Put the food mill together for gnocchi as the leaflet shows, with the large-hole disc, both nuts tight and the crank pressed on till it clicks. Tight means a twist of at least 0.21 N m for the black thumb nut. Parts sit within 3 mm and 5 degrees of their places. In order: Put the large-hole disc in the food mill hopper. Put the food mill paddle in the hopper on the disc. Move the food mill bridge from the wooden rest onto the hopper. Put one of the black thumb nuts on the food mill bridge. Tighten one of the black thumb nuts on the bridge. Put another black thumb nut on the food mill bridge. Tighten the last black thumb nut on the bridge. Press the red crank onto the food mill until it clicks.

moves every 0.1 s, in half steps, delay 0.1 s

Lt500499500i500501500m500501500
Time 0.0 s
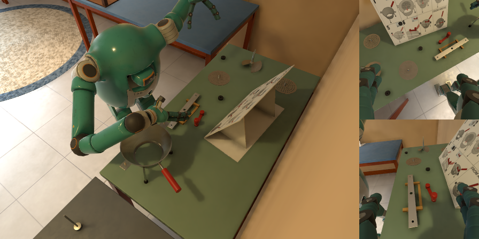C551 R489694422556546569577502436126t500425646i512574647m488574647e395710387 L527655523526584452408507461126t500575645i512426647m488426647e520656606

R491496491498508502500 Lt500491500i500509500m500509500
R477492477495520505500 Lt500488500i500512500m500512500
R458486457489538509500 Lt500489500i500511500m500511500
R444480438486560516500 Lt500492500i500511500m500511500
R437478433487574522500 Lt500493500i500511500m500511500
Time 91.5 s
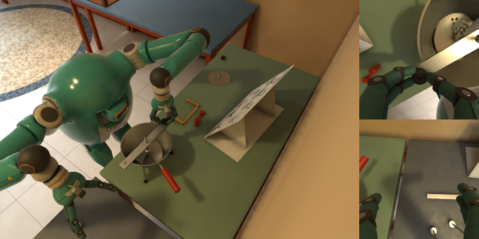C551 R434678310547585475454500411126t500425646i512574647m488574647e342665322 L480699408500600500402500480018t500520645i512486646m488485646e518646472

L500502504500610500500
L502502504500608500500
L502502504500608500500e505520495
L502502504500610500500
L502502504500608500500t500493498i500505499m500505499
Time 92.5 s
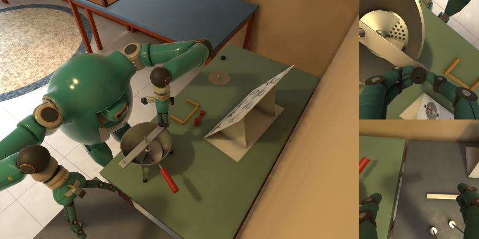C551 R434678310547585475454500411126t500425646i512574647m488574647e342665322 L480699408500600500508500600020t500520645i512483646m488482646e521657469

L500496500502474500500t500505500i500491500m500491500
L500496498500440500500i500490500m500491500e495478505
L500498498500406500500i500493500m500494500
L500498500500392500500i500498500m500498500
L498500500500388500500
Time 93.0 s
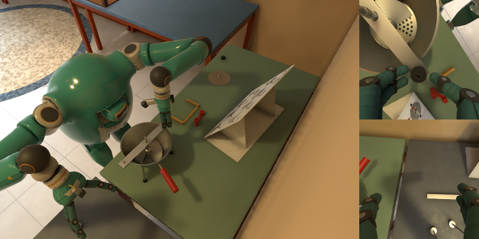C551 R434678310547585475454500411126t500425646i512574647m488574647e342665322 L480698408500600500470500595037t500527645i512473646m488473646e520653470

L498500498500388500500m500501500e495476509
L500500498500388500500
L502498500500388500500
L500498500500388500500
L500500500500388500500e493476511
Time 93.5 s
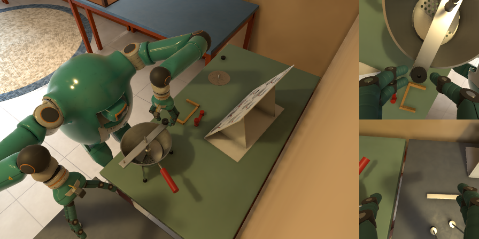C551 R434678310547585475454500411126t500425646i512574647m488574647e342665322 L480698408500600500403500523037t500527645i512473646m488473646e519648472

L500500500500388500500
L500500500500388500500
L502502500500388500500e491478505
L502498500500390500500
L500498500500388500500
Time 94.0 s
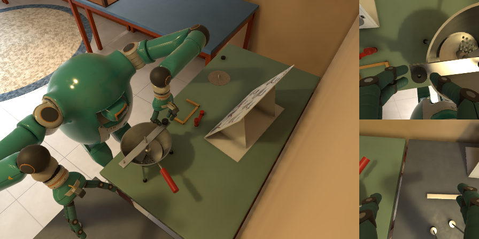C551 R434678310547585475454500411126t500425646i512574647m488574647e342665322 L480699408500600500430500428037t500527645i512473646m488473646e517642473

L500500500500388500500e489476505
L500500502500388500500
L500500502500388500500
L500500500500388500500e487474506
L500500500500388500500
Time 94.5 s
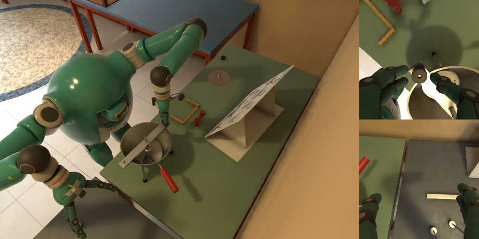C551 R434678310547585475454500411126t500425646i512574647m488574647e342665322 L481698408500600500526500403037t500527645i512473646m488473646e514636475

L500498500500388500500
L500500500500388502500
L500500500500388502500t500497500i500504500m500504500e484476504
L500500500502388500500t500498500i500502500m500502500
L498498500500388500500i500502500m500503500
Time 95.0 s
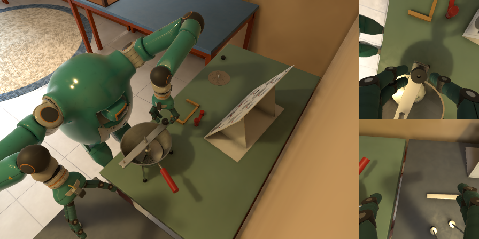C551 R434678310547585475454500411126t500425646i512574647m488574647e342665322 L481698408500600500596500473035t500527645i512474646m488474646e510630477

L498500500500390500500t500498500i500502500
L500500500500394500500t500494499i500505499m500505499e480474502
L500502500500422500500t500500501i500501500m500501500
L500504500500456500500t500497500i500503500m500503500
L500506500500478502500t500499501
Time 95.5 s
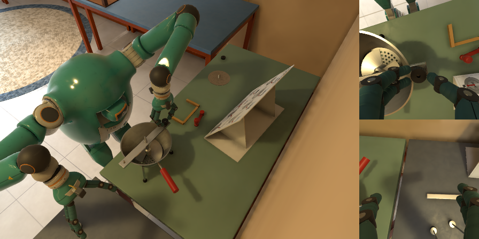C551 R434678310547585475454500411126t500425646i512574647m488574647e342665322 L481698408501600500582500558027t500522645i512478646m488478646e506624477

L500504500500490500500t500496500i500504500m500504500
L500502500500494500500t500496500i500504500m500504500
Lt500495500i500504500m500504500
Lt500501500i500504500m500499500
Lt500501500i500504500
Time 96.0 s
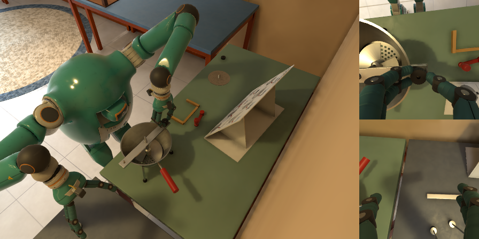C551 R434678310547585475454500411126t500425646i512574647m488574647e342665322 L481699408500600500571500570020t500519646i512483646m488482647e506624477

Lt500496499i500501500m500503500
Lt500491497i500503498m500506498
L500502500500506500500t500489496i500505498m500507498
L500500500500542500500t500486495i500509497m500510497
L500500500500580500500t500481492i500513495m500513495
L502500500500598500500t500478490i500515494m500516494e516520500
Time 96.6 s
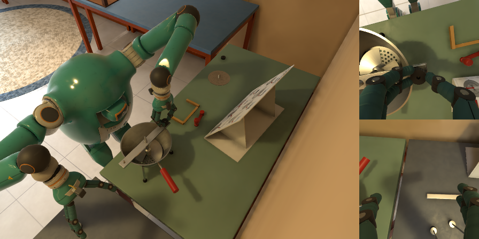C551 R434678310547585475454500411126t500425646i512574647m488574647e342665322 L481699408500600500584500554018t500518645i512484646m488483646e506625477

L502500500500602500500t500476488i500517493m500518493
L502500500500602500500t500476488
L502500500500602500500i500518492m500519492
L502500500498602498500t500476488m500520492e512518499
L502500500498602498500t500474487i500520491m500521491
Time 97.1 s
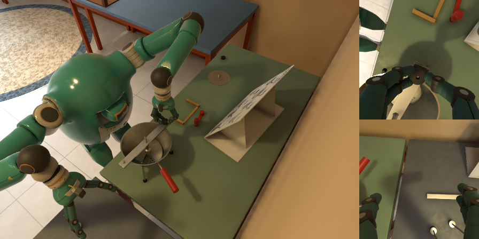C551 R434678310547585475454500411126t500425646i512574647m488574647e342665322 L481699408500600500596500473016t500517645i512484646m488483646e511631476

L502500502500602500500t500472485i500521490m500523490
L504500501500602500500e510520497
L504500500500602498500i500521491
L502500502500600498500
L502500500500600500500
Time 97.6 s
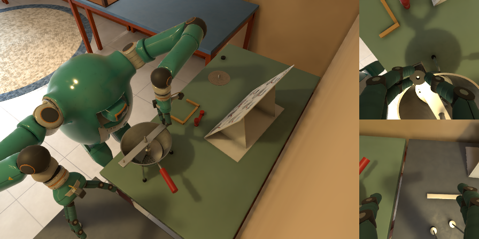C551 R434678310547585475454500411126t500425646i512574647m488574647e343666322 L481699408500600500526500403016t500517645i512485646m488483646e514636475

L502500500500602500500e507516495
L502500500500602500500
L502500500500602498500
L502500500498602500500
L500500500498602500500e506514497
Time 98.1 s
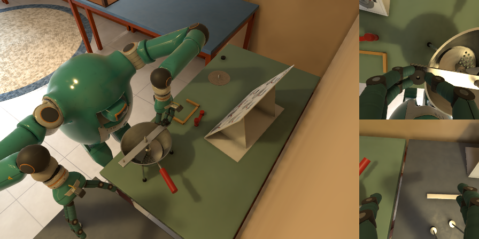C551 R434678310547585475454500411126t500425646i512574647m488574647e342665322 L481700407500600501445501416016t500517645i512485646m488483646e516642473

L500500500500602500500
L500500500500596500500
L500500500500560500500
L500500500500522500500
hold
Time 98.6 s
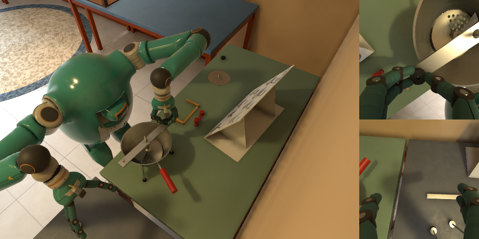C551 R434678310547585475454500411126t500425646i512574647m488574647e342665322 L481700407500600500401500483016t500517645i512485646m488483646e518646472

hold
L500500500498522500500
L500500500498542500500
L500500500500550500500
L500500500500552500500e502504498
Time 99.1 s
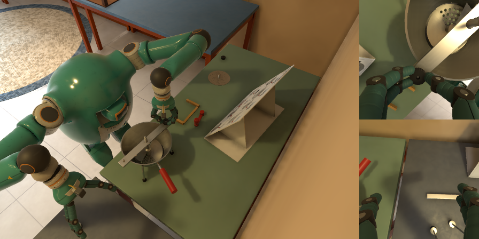C551 R434678310547585475454500411126t500425646i512574647m488574647e342665322 L481700407500600500400500500016t500517645i512485646m488483646e519647472

L500500500500552500500
L500500500500552500500
L500500500500552500500
L500500500500552500500
L500500502500552500500
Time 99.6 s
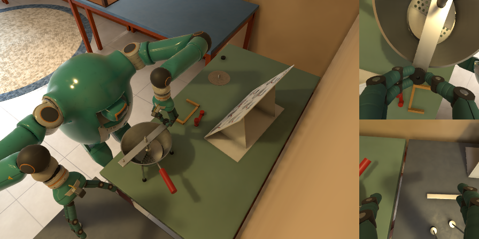C551 R434678310547585475454500411126t500425646i512574647m488574647e342665322 L481700408501600500411501546016t500517645i512485646m488483646e519650471

L500500502500552502500
L500500500502552502500e502504500
L500500500502552500500
L500500502500552500500
L500500502500550500500
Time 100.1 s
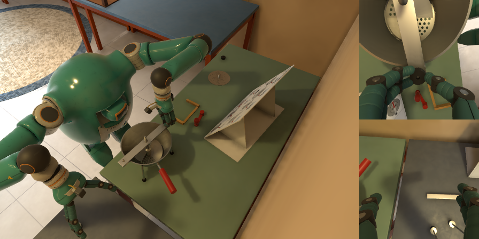C551 R434678310547585475454500411126t500425646i512574647m488574647e342665322 L481700408500600500446500584016t500517645i512485646m488483646e520652471

L500500500500496500500
hold
hold
hold
hold
L500500500500514500500
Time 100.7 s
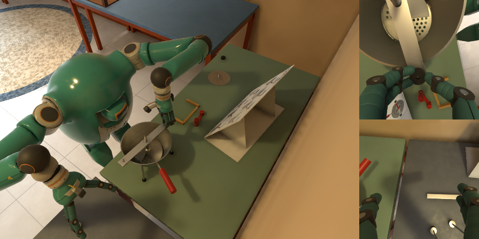C551 R434678310547585475454500411126t500425646i512574647m488574647e342665322 L481700408500600500449500586016t500517645i512485646m488483646e520653471

L502500500500530500500
L500500500500536500500
L500500500500538500500e500502498
L500500500502540500500
L500500500502538500500
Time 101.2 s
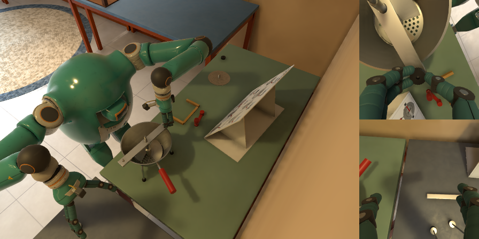C551 R434678310547585475454500411126t500425646i512574647m488574647e342665322 L481700408500600500468500595016t500517645i512485646m488483646e521654470

L500500500500528500500
L500500500500518500500t500473486i500522490
L498500500500514500500
L498500500500514500500
L498500502500516500500
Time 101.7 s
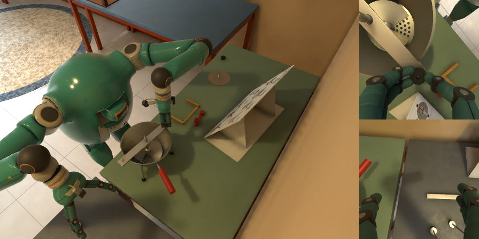C551 R434678310547585475454500411126t500425646i512574647m488574647e342665322 L481700408501600500493500600016t500517645i512484646m488483646e521656470

L498500502500516500500
L498500500502516500500
L500500500502514500500
L500500500500498500500
L500500502498492500500
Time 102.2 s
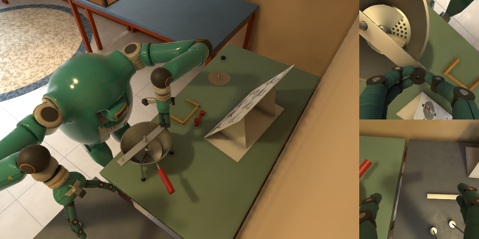C551 R434678310547585475454500411126t500425646i512574647m488574647e342665322 L481700408501600500505500600016t500517645i512484646m488483646e521656469

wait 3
Lt500480491i500516493m500516493
Lt500494498i500505498m500505498
Lt500501500i500499500m500499500
Lt500502500i500498500m500498500
Lt500503500i500497500m500497500
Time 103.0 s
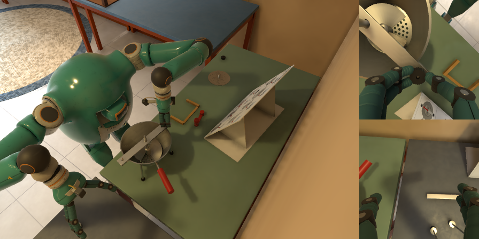C551 R434678310547585475454500411126t500425646i512574647m488574647e342665322 L481700408501600499501501600019t500518645i512483646m488482646e521656470

Lt500504500i500496500m500496500
Lt500508500i500491500m500492500
Li500493500
Lm500496500
hold
hold
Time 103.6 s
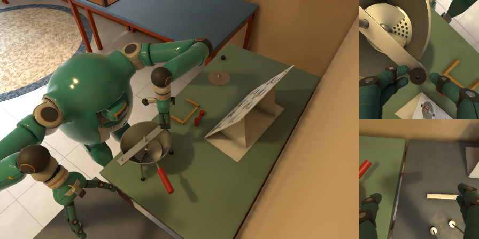C551 R434678310547585475454500411126t500425646i512574647m488574647e342665322 L481700408501600499501501600037t500527645i512474646m488473646e521656470

hold
L500498498500494500500
L500498500500486500500t500497500i500503500m500504500
L498498500500474500500t500494499i500504499m500505499
L498498500500460500500t500498500i500502500m500502500
L498500500500456500500t500493498i500505499m500505499
